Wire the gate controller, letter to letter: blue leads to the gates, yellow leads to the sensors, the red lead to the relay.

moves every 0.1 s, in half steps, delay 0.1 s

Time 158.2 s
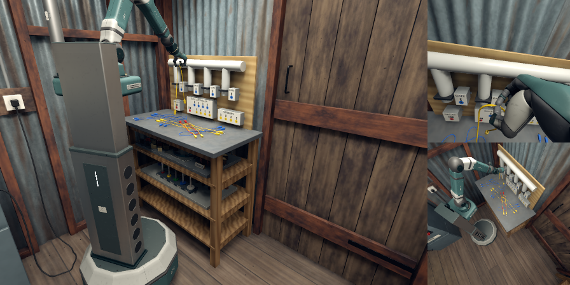C521 R442522673478585548590498544000t518535606i519550608m506543569e395424572

R500500500
hold
hold
hold
hold
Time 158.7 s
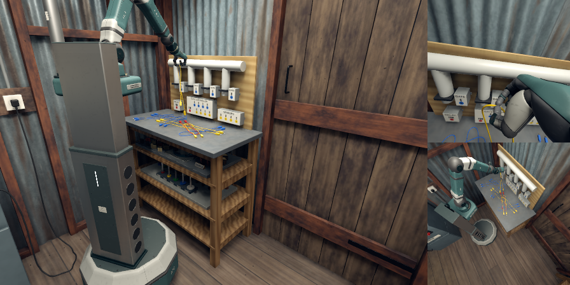C521 R442522673478585548590498544000t518535606i519550608m506543569e395424572

hold
hold
hold
hold
hold
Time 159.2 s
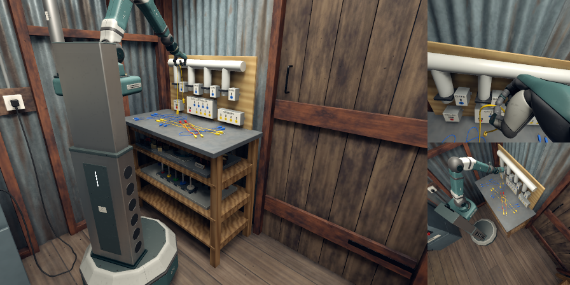C521 R442522673478585548590498544000t518535606i519550608m506543569e395424572

hold
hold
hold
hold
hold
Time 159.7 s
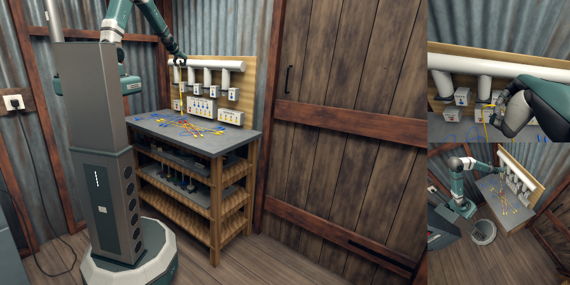C521 R442522673478585548590498544000t518535606i519550608m506543569e395424572

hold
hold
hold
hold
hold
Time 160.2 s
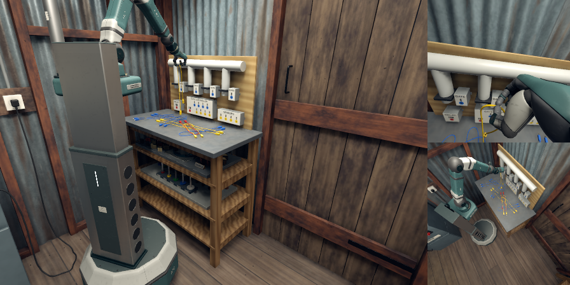C521 R442522673478585548590498544000t518535606i519550608m506543569e395424572

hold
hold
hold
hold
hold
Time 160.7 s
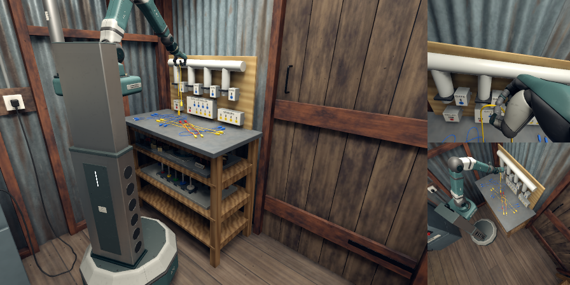C521 R442522673478585548590498544000t518535606i519550608m506543569e395424572

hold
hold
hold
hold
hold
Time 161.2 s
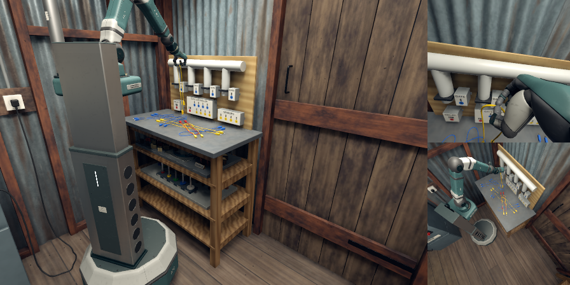C521 R442522673478585548590498544000t518535606i519550608m506543569e395424572

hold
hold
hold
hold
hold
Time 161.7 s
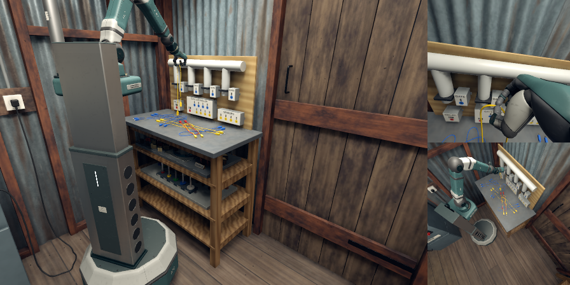C521 R442522673478585548590498544000t518535606i519550608m506543569e395424572

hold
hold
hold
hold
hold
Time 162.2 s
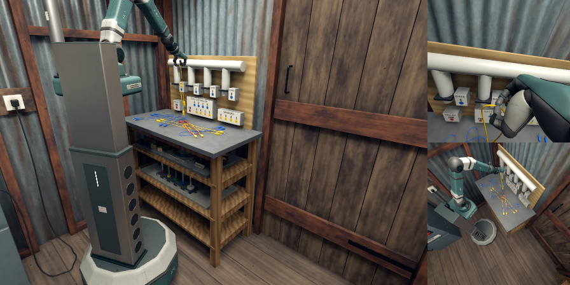C521 R442522673478585548590498544000t518535606i519550608m506543569e395424572

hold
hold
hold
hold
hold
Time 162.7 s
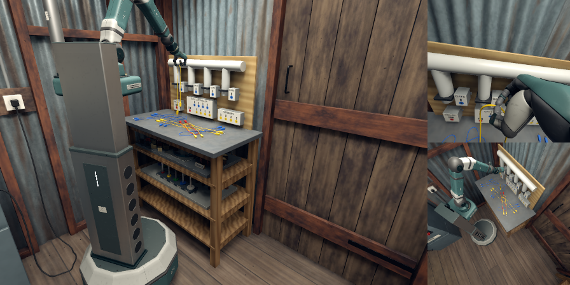C521 R442522673478585548590498544000t518535606i519550608m506543569e395424572

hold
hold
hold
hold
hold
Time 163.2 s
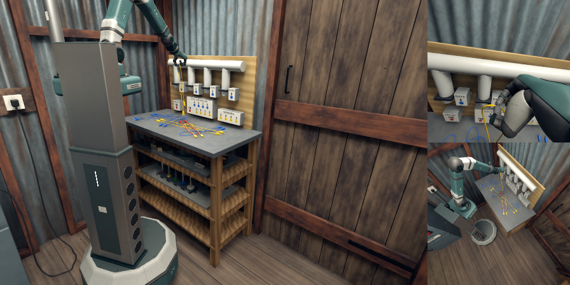C521 R442522673478585548590498544000t518535606i519550608m506543569e395424572

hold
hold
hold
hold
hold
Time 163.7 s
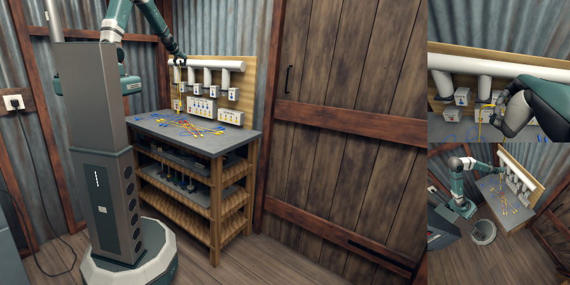C521 R442522673478585548590498544000t518535606i519550608m506543569e395424572

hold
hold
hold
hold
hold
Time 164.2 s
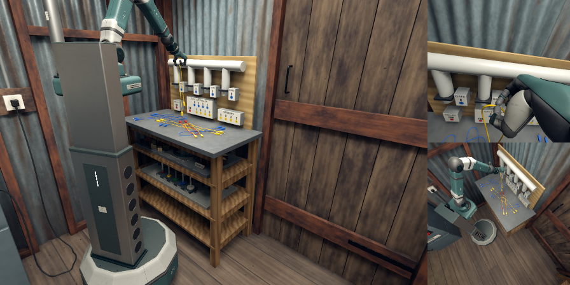C521 R442522673478585548590498544000t518535606i519550608m506543569e395424572

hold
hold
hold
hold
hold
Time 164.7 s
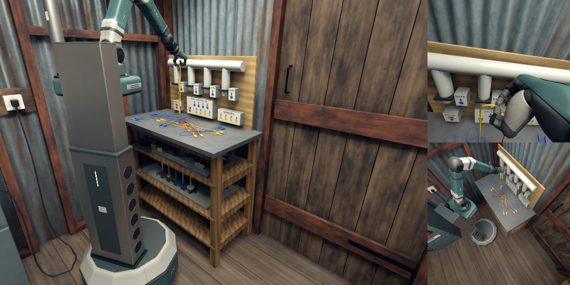C521 R442522673478585548590498544000t518535606i519550608m506543569e395424572

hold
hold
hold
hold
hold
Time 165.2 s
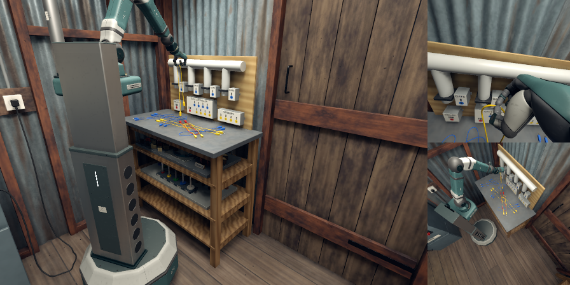C521 R442522673478585548590498544000t518535606i519550608m506543569e395424572

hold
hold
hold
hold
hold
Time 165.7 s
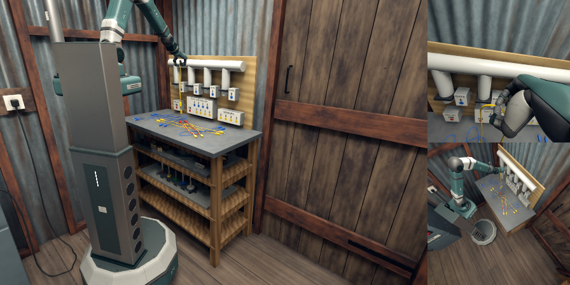C521 R442522673478585548590498544000t518535606i519550608m506543569e395424572

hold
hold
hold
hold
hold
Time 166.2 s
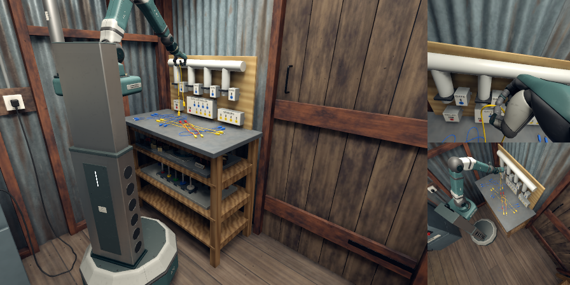C521 R442522673478585548590498544000t518535606i519550608m506543569e395424572

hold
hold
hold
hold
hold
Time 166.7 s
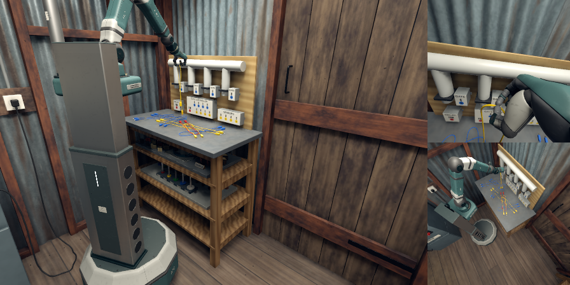C521 R442522673478585548590498544000t518535606i519550608m506543569e395424572

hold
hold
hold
R504500489
R511502474498502498500
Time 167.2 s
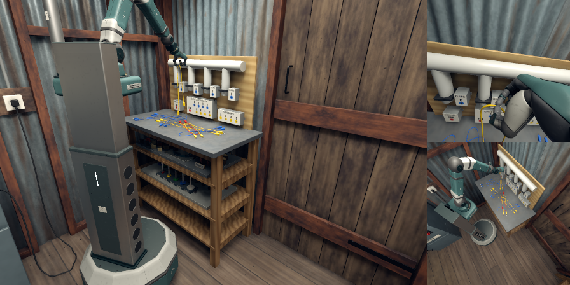C521 R442522672478585548590498544000t518535606i519550608m506543569e395424572

R521502449495502493500
R529502430494502491500
R536502415492502488500
R540504406490504488500
R540506404488504489500
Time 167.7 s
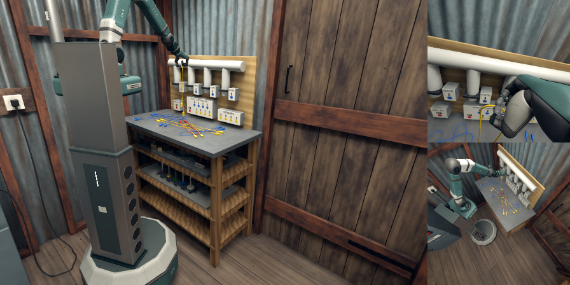C521 R449523656486588545590493542000t518535606i519550608m506543569e393421563

R540506402488506489500
R542504402488506489500
R542504402488506489500
R542506402486508489500
R542506402486508491500
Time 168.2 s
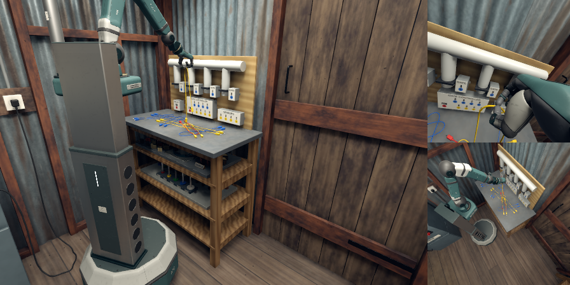C521 R459525631497593536592488538000t518535606i519550608m506543569e390418553

R542504402486510491500
R543504401486510491500
R545504401486510491500
R545506401485512493500
R545506399485512493500
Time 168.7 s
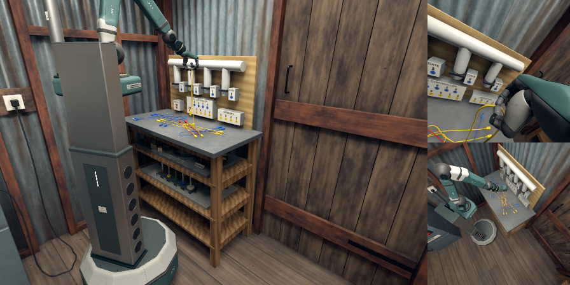C521 R470526606508597524594485532000t518535606i519550608m506543569e388418548

R543504401485512493500
R543504399485512495500
R545506399482512496500
R545506399482512496500
R545506399484512497500
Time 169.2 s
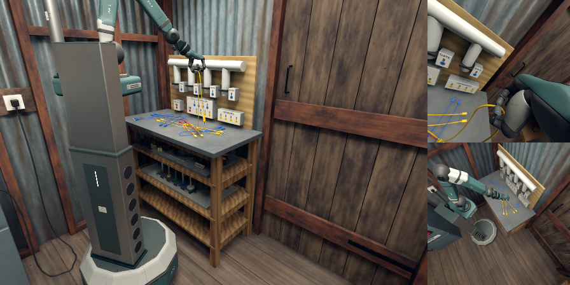C521 R481528580514599510596484524000t518535606i519550608m506543569e389418545

R543504399484510497500
R543504399482510496500
R545506399482510498500
R546508403484508499500
R546514424482502500500
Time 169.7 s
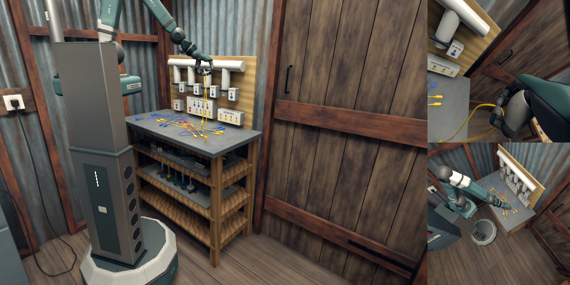C521 R493529555516599495597485518000t518535606i519550608m506543569e396419543

R547522448482494500500
R552532486480482500500
R555542519480474500500
R556550544480470500500
R556556556480468498500
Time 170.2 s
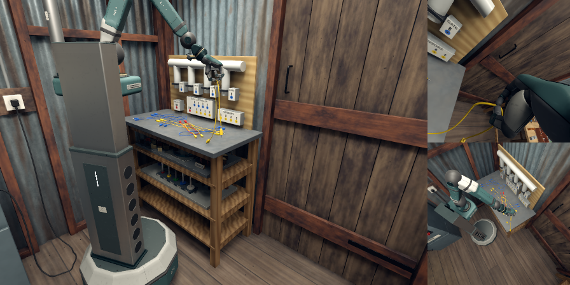C521 R506537550517596480594490533000t518535606i519550608m506543569e413425544

R553566560484470499500
R555574562486474499500
R555582562490478498500
R555590562494482499500
R555594562494484499500
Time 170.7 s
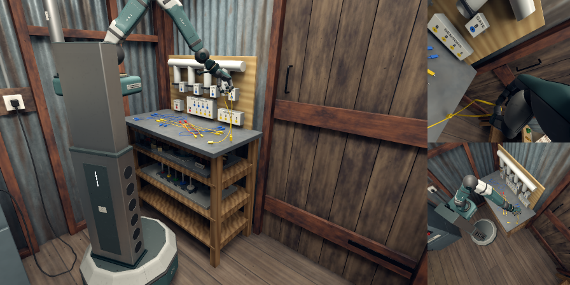C521 R521556564524593473583495555000t518535606i519550607m506543569e435440552

R555596562495484497500
R552596564496484497500
R552596564496486497500
R553594562496486497500
R551592559496488497500
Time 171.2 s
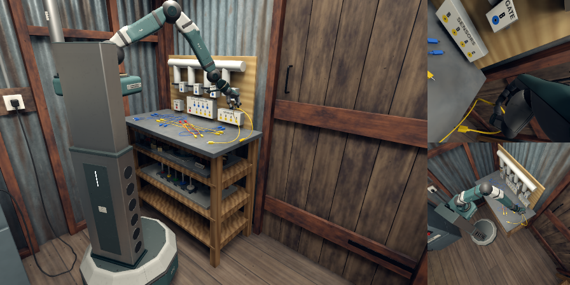C521 R535582580528592471575498566000t518535606i519550607m506543569e452464561

R546588556498490500500
R543584552498492500500
R539580547500494498500
R536578544500496498500
R533572539502496498500
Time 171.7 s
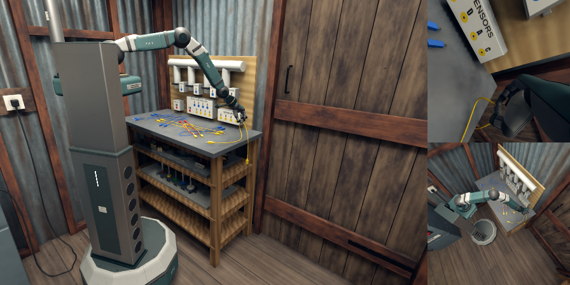C521 R547604592531591472569499572000t518535606i519550607m506543569e459491567

R529564537
R523548529500498498500
R514530519500498498500
R506514509
hold
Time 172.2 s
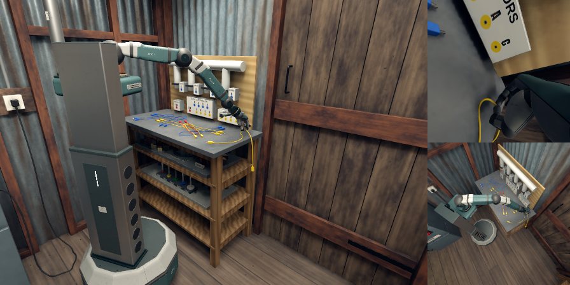C521 R553617599532591473568499574000t518535606i519550607m506543569e458508569

hold
hold
hold
hold
hold
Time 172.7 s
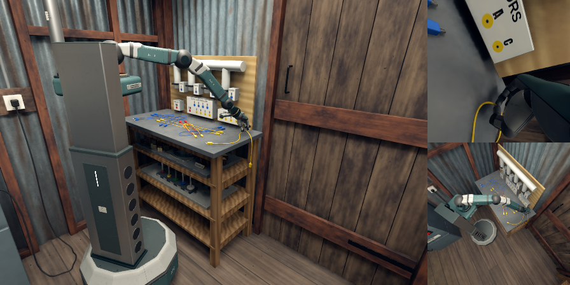C521 R553617599532591473568498574000t518535606i519550607m506543569e458508569

hold
hold
hold
hold
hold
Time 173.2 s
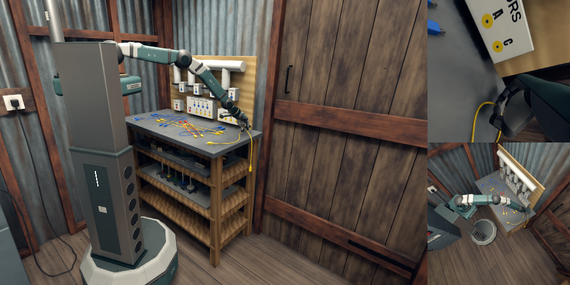C521 R553617599532591473568498574000t518535606i519550607m506543569e458508569

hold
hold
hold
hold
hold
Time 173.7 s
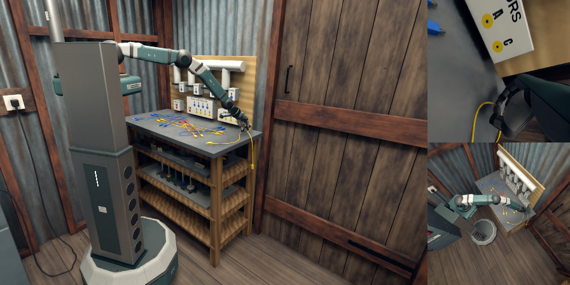C521 R553617599532591473568498574000t518535606i519550607m506543569e458508569

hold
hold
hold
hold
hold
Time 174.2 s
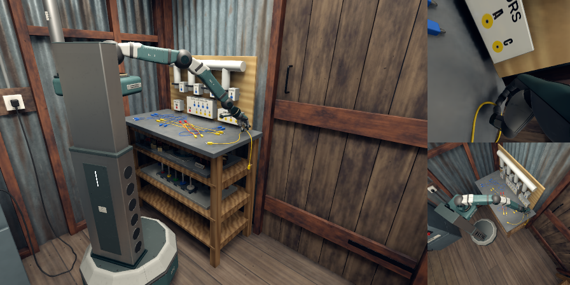C521 R553617599532591473568498574000t518535606i519550607m506543569e458508569

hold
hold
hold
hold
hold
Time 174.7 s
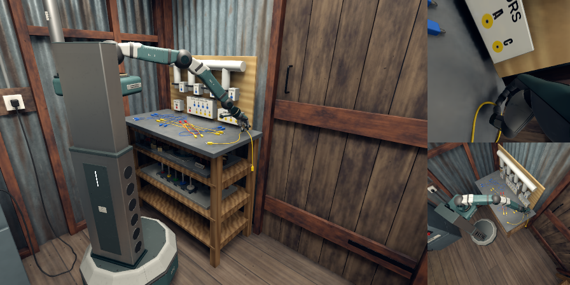C521 R553617599532591473568498574000t518535606i519550607m506543569e458508569

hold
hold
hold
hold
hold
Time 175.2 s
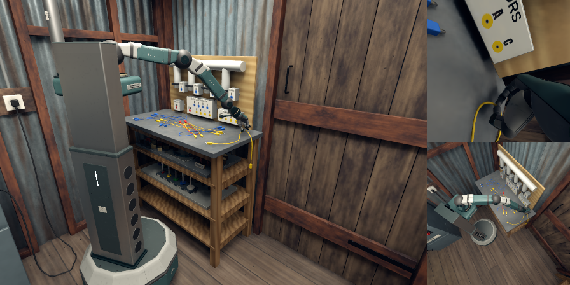C521 R553617599532591473568498574000t518535606i519550607m506543569e458508569

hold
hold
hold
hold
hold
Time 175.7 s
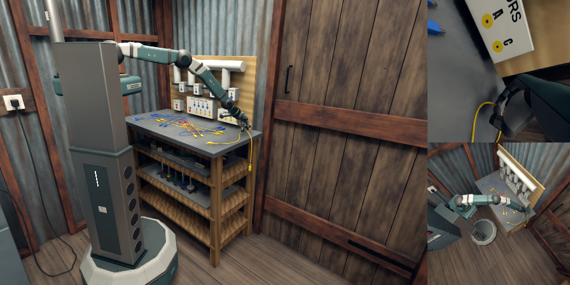C521 R553617599532591473568498574000t518535606i519550607m506543569e458508569

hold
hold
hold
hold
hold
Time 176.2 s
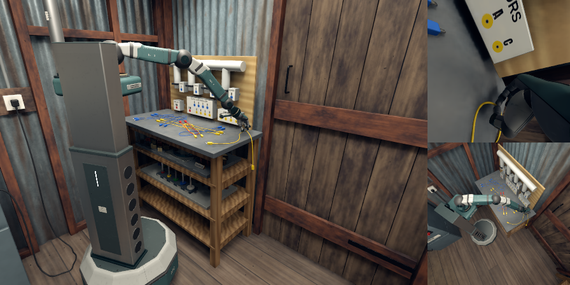C521 R553617599532591473568498574000t518535606i519550607m506543569e458508569

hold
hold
Rt500502500i500498499
Rt500495508i498507508m500500501
Rt500480516i496527517m500500502
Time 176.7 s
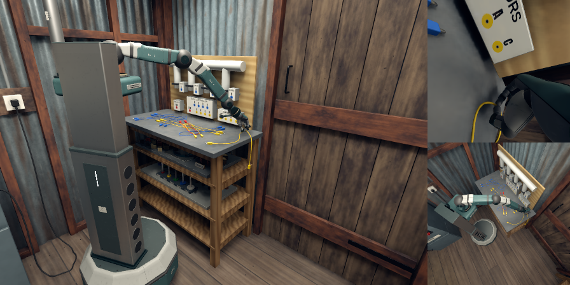C521 R553617599532591473568498574000t517535607i519550608m506543569e458508569

Rt500470516i495536515m500501504
Rt499475509i498528507
Rt498485503i500517501m500500504
Rt499492501
Rt499494500
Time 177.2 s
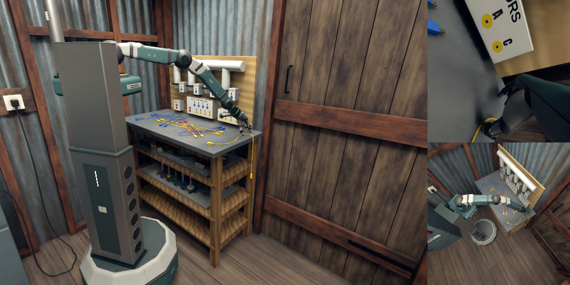C521 R553617599532591473568498574048t516504624i515590625m506544574e458508569

hold
Rt499500500
Rt500502500
R500498500
R500496500
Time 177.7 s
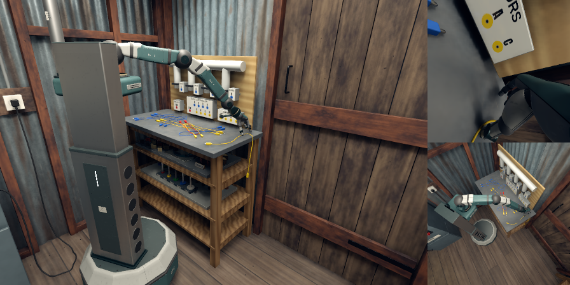C521 R553617599532591473568498574052t514501624i515592625m506544575e458508569

R500494500
R500494502
R500492502
R498492502
R498490500
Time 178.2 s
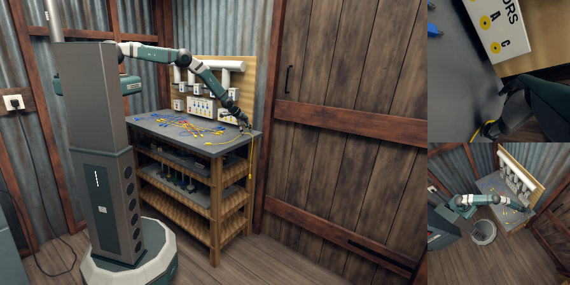C521 R553616600532591473568498574051t515502624i515592625m506544575e458506569

R498490500
R500490500
R500492502
R498492502
R498490502
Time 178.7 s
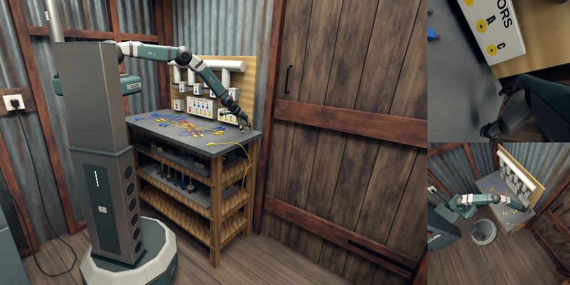C521 R553613600532591473568498574051t515502624i515592625m506544575e459504570

R500484502
R500476502500500500500
R496464501
R495452503500498500500
R495448505
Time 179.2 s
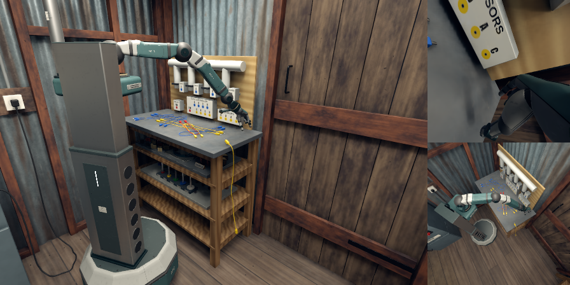C521 R552607600532591473567498574051t515502624i515592625m506544575e458495570

R495450505
R495460503
R498474502
hold
hold
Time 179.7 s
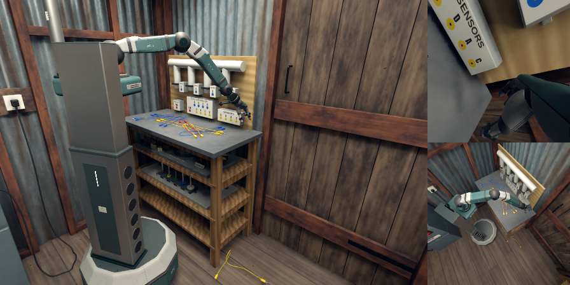C521 R551597601533591473567498574051t515502624i515592625m506544575e457487570

R500500500
hold
hold
hold
hold
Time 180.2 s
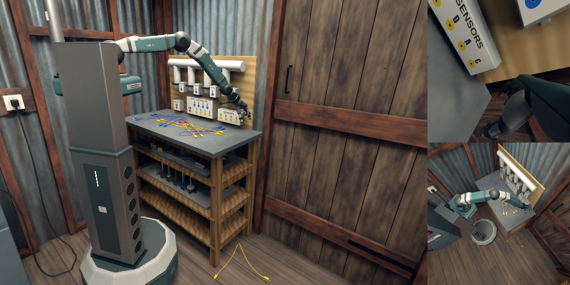C521 R551597601532591473567498574051t515502624i515592625m506544575e457487570

hold
hold
R501500486500502502500
R501502467499506506500
R500502439498510510500
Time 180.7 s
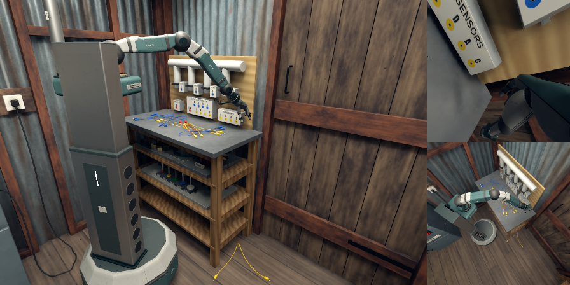C521 R551597599531591473568499574051t515502624i515592625m506544575e457487569

R501504414499516514500
R501506396499520516500
R501508384498522518500
R500508378498524518500
R500508378500524520500
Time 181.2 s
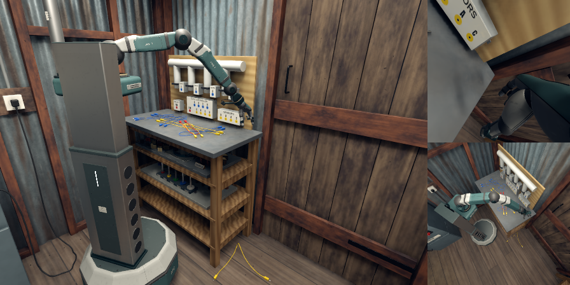C521 R551598575514594468578510562051t515502624i515592625m506544575e460485557

R503508376500524520500
R503508376500524518500
R501508376500524518500
R500506378502524519500
R501508386503524517500
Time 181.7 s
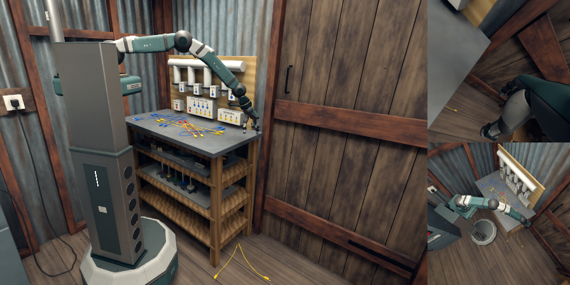C521 R551601543490594468587524543051t515502624i515592625m506544575e462491541

R502506398503520515500
R501504425502514511500
R500502451501508506500
R499502475
R500500492500502500500
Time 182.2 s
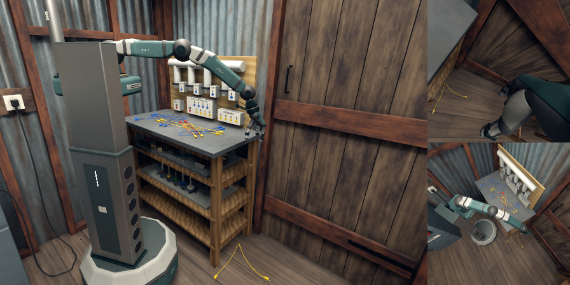C521 R550602523476593472589533531051t515502624i515592625m506544575e463499533

hold
R500500500500500500500
hold
R500500500
Rt500498500i500502500
Rt500494500i500507500
Rt500489500i500511500
Rt500489499i500510499
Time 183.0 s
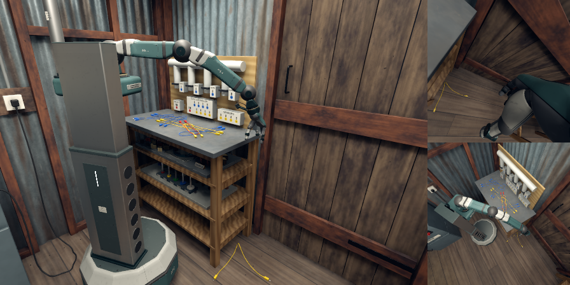C521 R550602522476593472589533531058t515498624i515597625m506544575e463499533

Rt500492499i500506499
hold
hold
hold
R491496513502504498500t500510502i500495502
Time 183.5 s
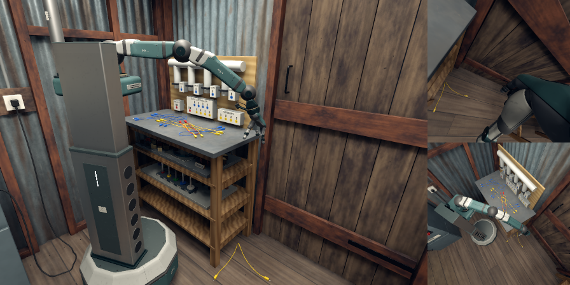C521 R550602522476593472589533531072t515488623i515606624m506544575e463499533

R478492528505508495500t500517502i500489502
R461488553508514491500t500516501i500489501
R446486575511516488500t500511500i500488500
R433486590513516488500t500510500i500490500
R424490601513512488500t500513500i500489500
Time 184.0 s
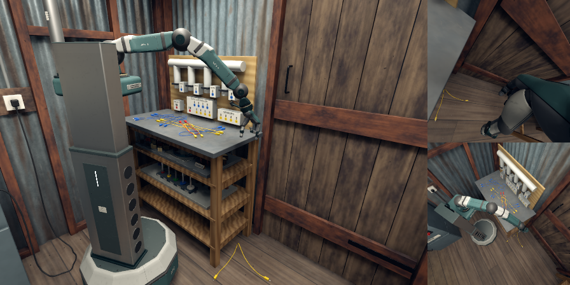C521 R541600535480596480594524523045t515507625i515590625m506544575e460480539

R421496606512510490500t500512500i500489500
R421500606514506493500t500510500i500489500
R421502608513504495500t500508500i500488500
R421502608513502495500t500505500
R421500608516502493500t501503499i501495499m500500498
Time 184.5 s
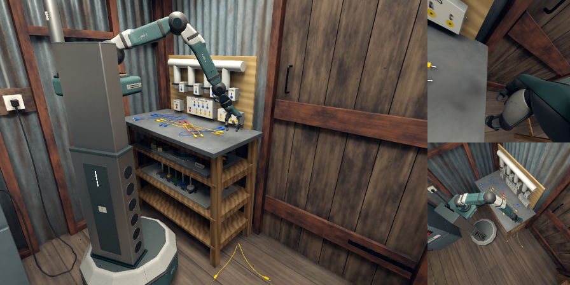C521 R521599563488599493597514519020t515523625i515572626m506544575e455466553

R421500608516500493500t500503500i500495500m500500499
R421500608515498495500t500502499i500496499
R422500611517498497500t500503499i500496499m500500498
R422502611517496497500t500501500i500499500m500500501
R420502610519496498500t500503500i500498500m500500499
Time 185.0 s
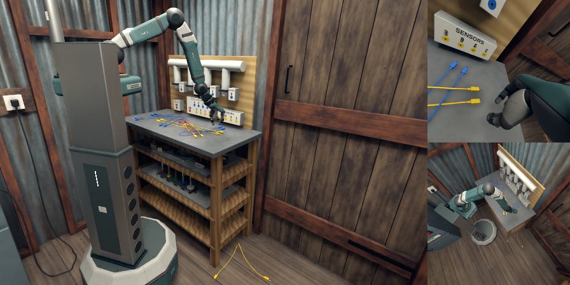C521 R500599591493599508598506521013t515527624i516565624m506544572e448462569

R421500608519496498500t500502500m500500498
R423500609519494498500t500501500i500499500m500500501
R423500609520492500500t500499501i500502501
R420502610520492502500
R420502610520492504500t500499500
